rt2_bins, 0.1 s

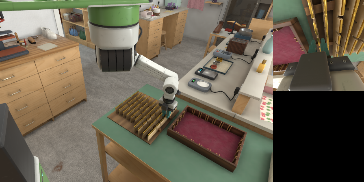R 686 103 889, 7 4 -100, -43 90 1, 18. Base. Camera 151 -481 1616, 39 71 -59, 89 -45 4

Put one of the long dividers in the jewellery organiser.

0 128 128 123 128 128 128 207 128 128 128
